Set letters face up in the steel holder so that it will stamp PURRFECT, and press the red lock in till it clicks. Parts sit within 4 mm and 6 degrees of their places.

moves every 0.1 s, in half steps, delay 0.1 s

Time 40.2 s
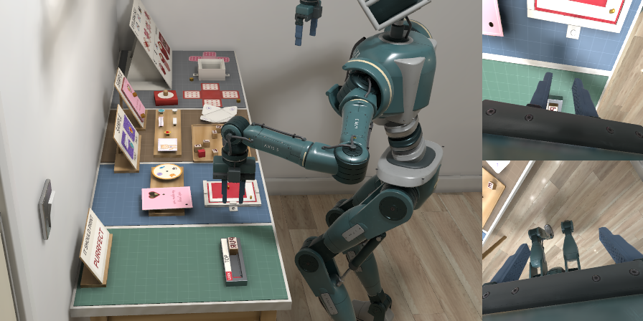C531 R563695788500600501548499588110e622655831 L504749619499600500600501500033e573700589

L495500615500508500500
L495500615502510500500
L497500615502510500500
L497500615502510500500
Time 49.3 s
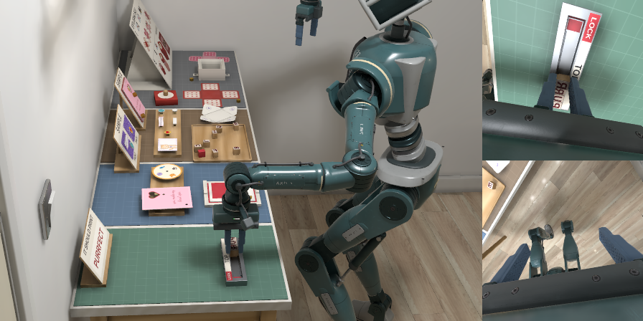C531 R563695788500600501548500588110e622655831 L506760576500600500401500489021e580706589

hold
L496502501
hold
L496502501500500502511
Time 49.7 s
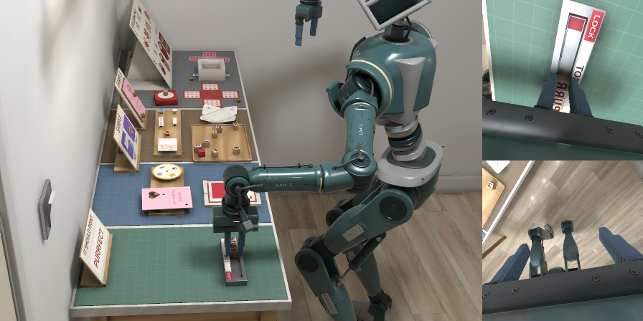C531 R563695788500600501548499588110e622655831 L506762576500600500401500489021e580707589

hold
hold
hold
L500496500
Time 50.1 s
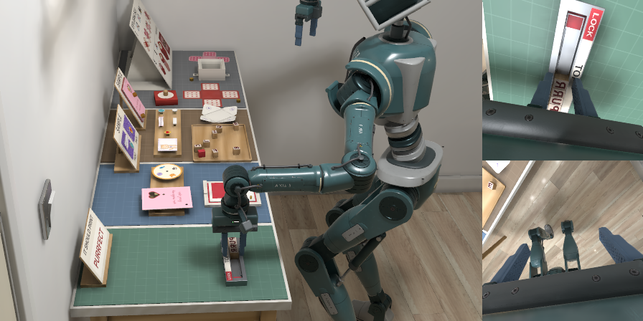C531 R563695788500600501548499588110e622655831 L505763576500600500401499489032e580707589

L500480500
L499464506500502500500e500500500
L496452534500510500500e498500500
L491452565500520500500e494496499
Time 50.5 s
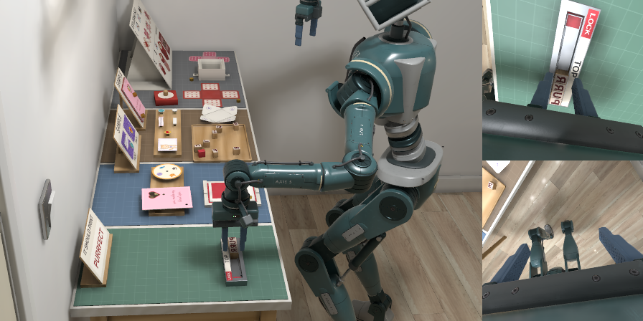C531 R563695788500600501548499588110e622655831 L505757577499600500401499490032e580707589

L487462591500530498500e490494500
L485474603500534498500
L484484611502536500500
L485492613502536500500
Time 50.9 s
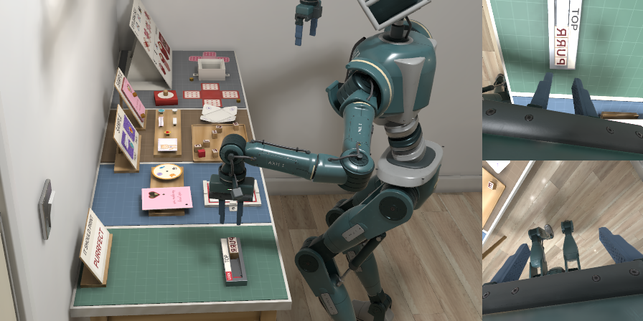C531 R563694788500600501548499588110e622655831 L502750596500600499401500511032e578706589

L485496613500534500500
L484498611500534500500e450482508
L483500613502534500500e448480510
L483500613502536500500e439472514
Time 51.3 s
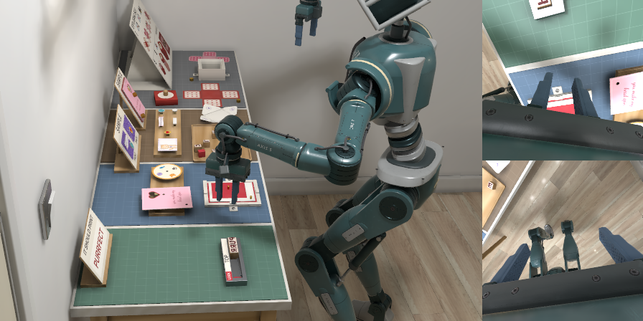C531 R563695788500600501548499588110e622655831 L499749620499600499407500536032e570702590

L485500613502536500500
L484498611502536500500
L484500611500534500500
L484500611500534500500
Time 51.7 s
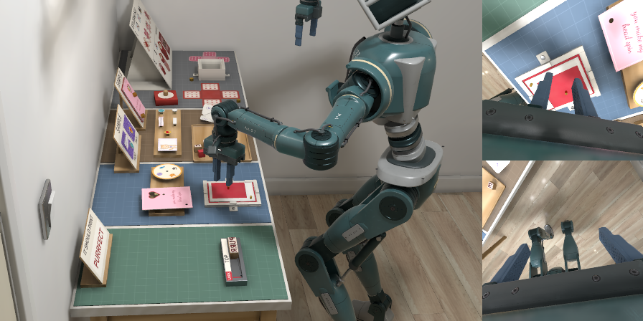C531 R563695788500600501548499588110e622655831 L496749643499600500419500559032e556694594

L485500613502534500500
L483498613502536500500
L484500611502536500500
L484500611500534500500
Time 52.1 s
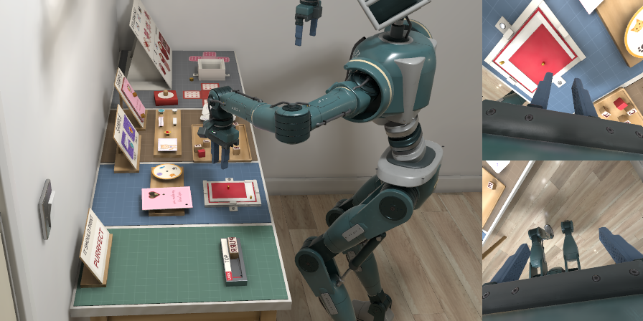C531 R563695788500600501548499588110e622655831 L493749667499600499436500577032e539683604

L483502613500532500500
L483506613502532500500
L484510609502530500500
L486514599502524500500
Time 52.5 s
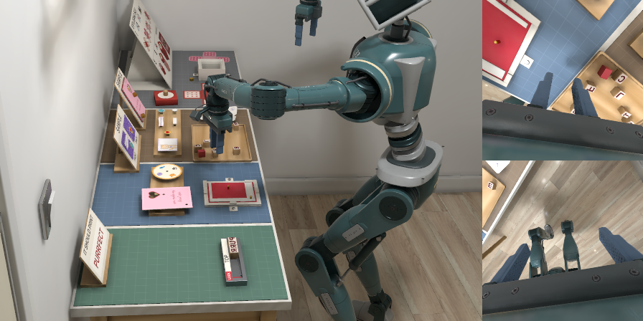C531 R563695788500600501548499588110e622655831 L490750690500600500456500590032e524677622

L489514581500518500500
L491512557500512500500
L495506530
L499502508502502500500
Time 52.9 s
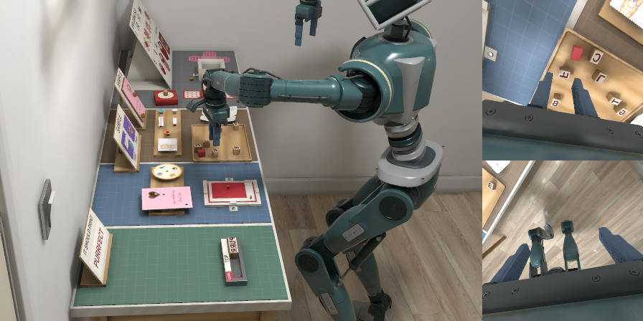C531 R563695788500600501548499588110e622655831 L488753705500600499467501594032e516676638

L500500500
hold
L500502500
L498514500
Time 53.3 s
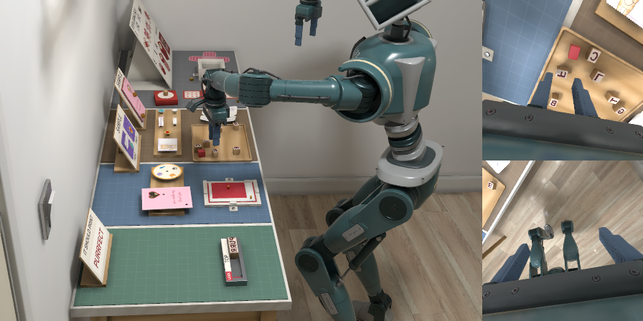C531 R563695788500600501548499588110e622655831 L488753706500600500467500595032e516676639

L498528498
L498534498
L500534500
L500530500e496506510
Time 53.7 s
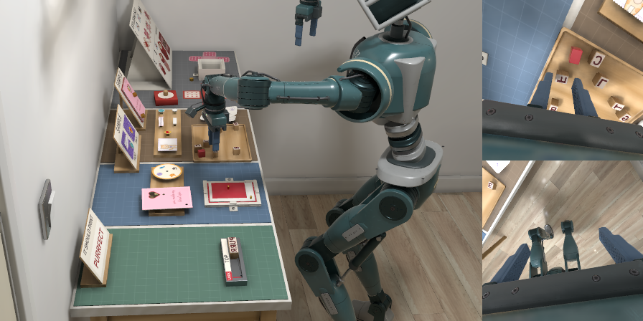C531 R563695788500600501548499588110e622655831 L488759705500600500467500595032e516678639

L500524500
L500514500
hold
hold
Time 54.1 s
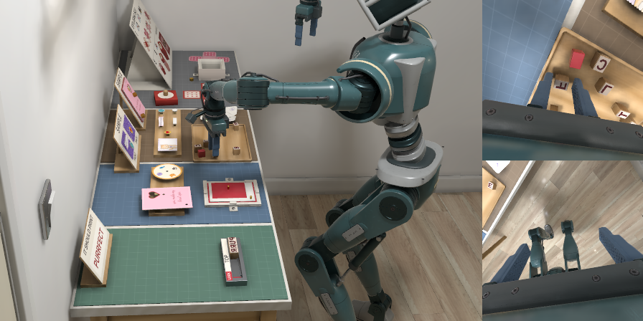C531 R563695788500600501548499588110e622655831 L488763706500600500467500595032e515680641

L500498500500500500481
hold
hold
hold
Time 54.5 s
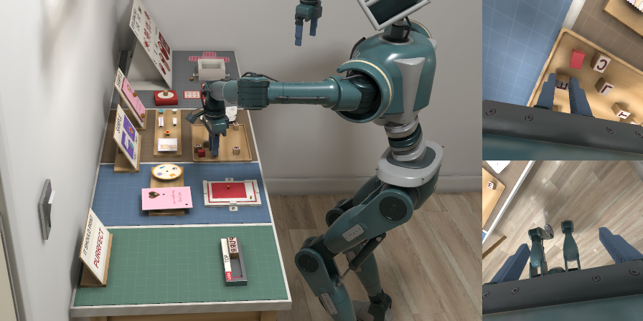C531 R563695788500600501548499588110e622655831 L488763706500600500467500595022e515680641

hold
hold
L500484500500500500490
L501464496
L503444480500494500500
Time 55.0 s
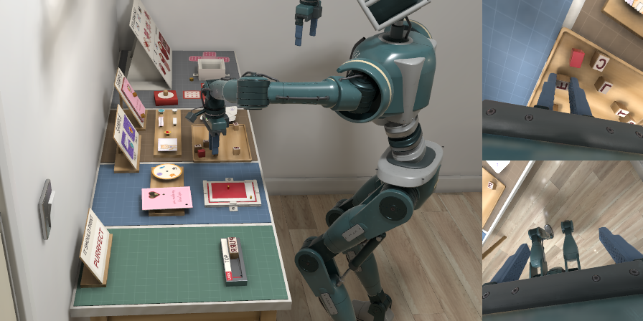C531 R563695788500600501548499588110e622655831 L488761706500600500467500595021e515679641

L505436460500486500500
L509450431500478500500
L514472405500472500500
L516488391500468500500e554508408
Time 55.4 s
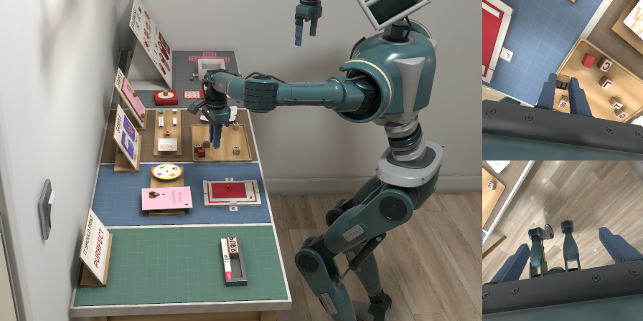C531 R563695788500600501548499588110e622655831 L489750695499600500457499590021e519676631

L516494389498466500500
L516496391498466498500
L516500389498466498500
L516500389500468500500
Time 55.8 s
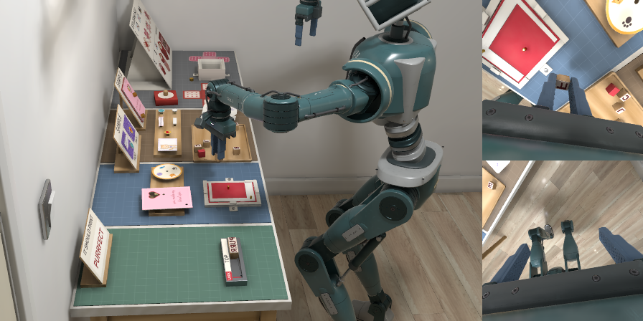C531 R563695788500600501548499588110e622655831 L492748672500600500436500577021e532680612

L516500391500468500500
L516500391498468500500
L516500391498466500500
L516502391498466500500
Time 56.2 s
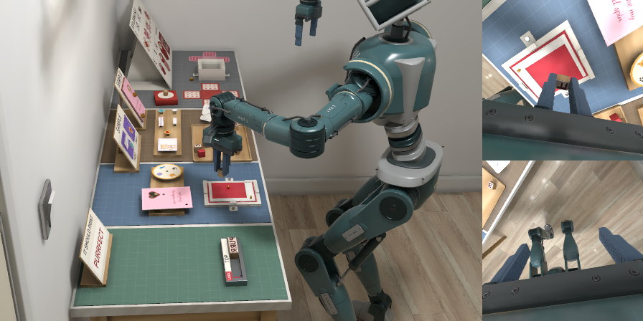C531 R563695788500600501548499588110e622655831 L495748649500600500420500560021e548689598

L514500389500468500500e574546472
L514500389498468500500e568544479
L516502391498468500500
L516502391498466500500
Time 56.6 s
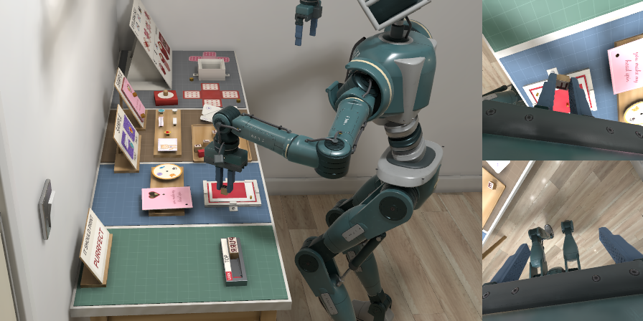C531 R563694788500600501548499588110e622655831 L498748626500600500408499540021e564698591

L516500389500466500500
L516500391500468500500e541520495
L516502391498468500500e533518497
L514506391498468500500e527514498
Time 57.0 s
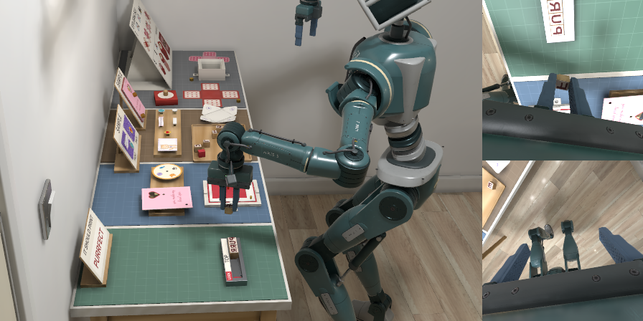C531 R563695788500600501548499588110e622655831 L502749603500600501401499517021e575703589

L514510391498470500500e520508499
L515518395500474500500
L514522403500478500500
L510522425498484500500
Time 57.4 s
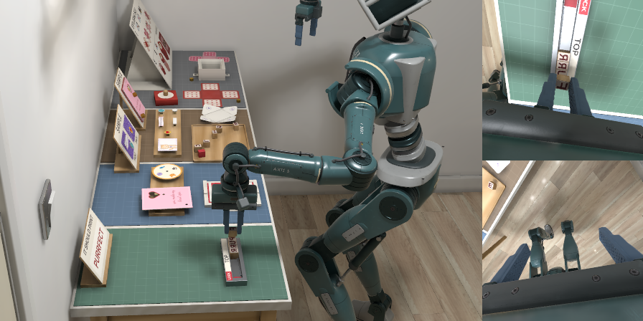C531 R563694788500600501548499588110e622655831 L505751581500600501400500496021e579705589

L505516448498488500500
L503510472
hold
hold
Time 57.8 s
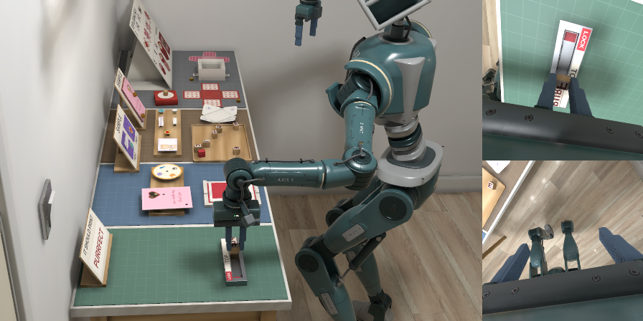C531 R563695788500600501548499588110e622655831 L506754571500600500401500489021e579704589

hold
hold
L500506500
L500512500
L502518502
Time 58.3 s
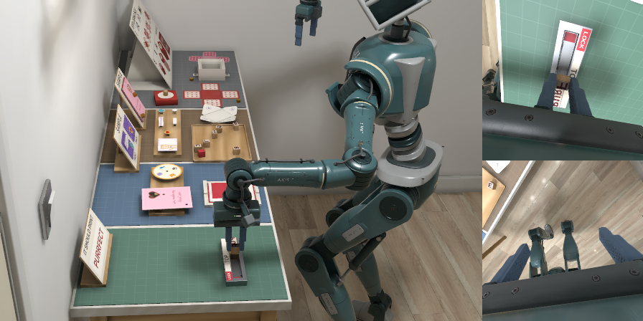C531 R563695788500600501548499588110e622655831 L506755571500600500401500489021e579704589

L500522502
L500520500500500502500
L498516500
L498510500
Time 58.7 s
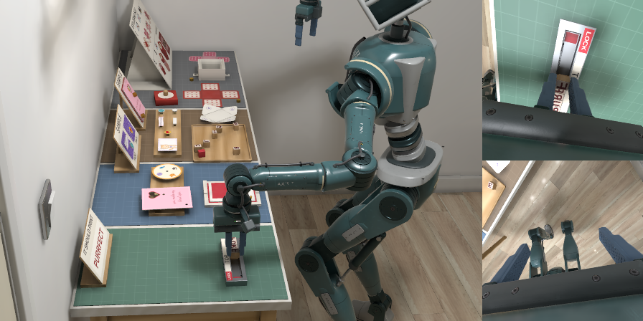C531 R563695788500600501548499588110e622655831 L506759571500600500401500489021e580705589

L496506501
L496506501
L496510501
L497514504
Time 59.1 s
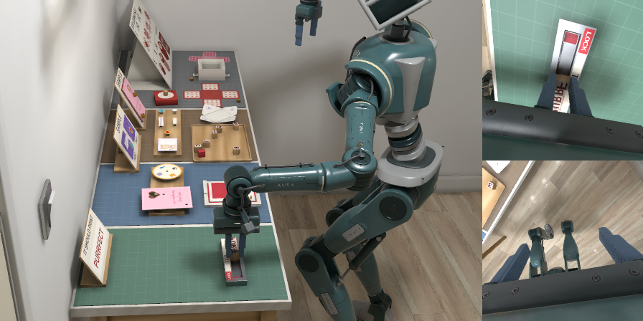C531 R563694788500600501548499588110e622655831 L506760571500600500401500489021e579705589

L497520504
L497520504
hold
hold
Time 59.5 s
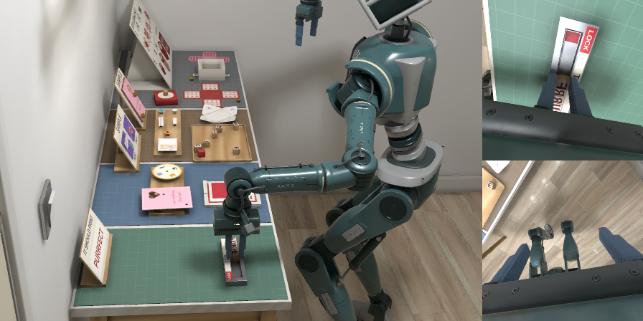C531 R563695788500600501548499588110e622655831 L506762572500600500401500489021e580705589

hold
L496502501500500500512
hold
hold
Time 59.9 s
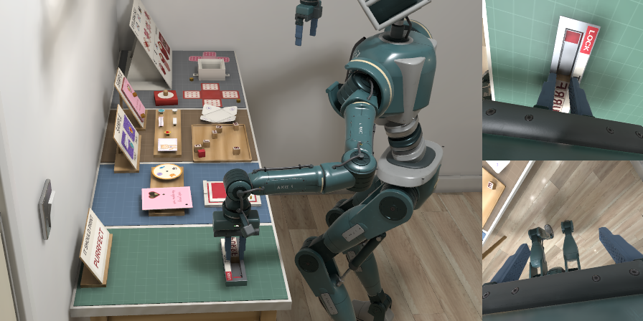C531 R563695788500600501548499588110e622655831 L506762572500600500401500489026e579705589

hold
L502496498e502510502
L502480500e502504500
L501462506500502500500e502496498
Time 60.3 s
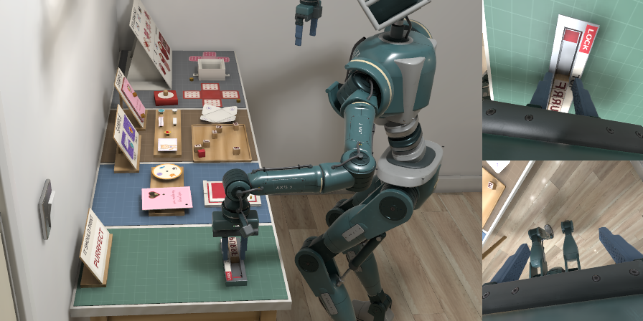C531 R563695788500600501548499588110e622655831 L506762572500600500401500489033e579706589

L500452535500508500500e507492497
L499452569500516500500e508500499
L498462597500522500500
L498472609500524500500
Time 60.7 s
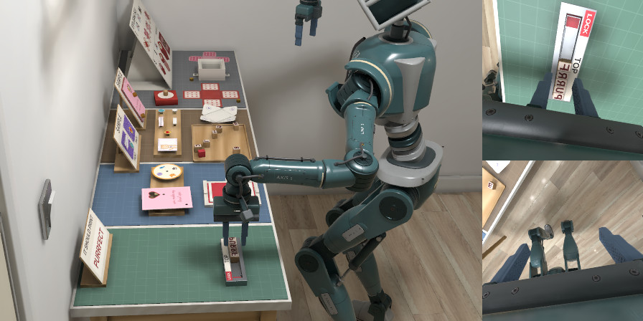C531 R563694788500600501548499588110e622655831 L506754579500600500400500494033e581706589

L501486614500526500500
L501492616502526500500e490498500
L501498618502526498500e477498502
L499500617502526498500e467492503
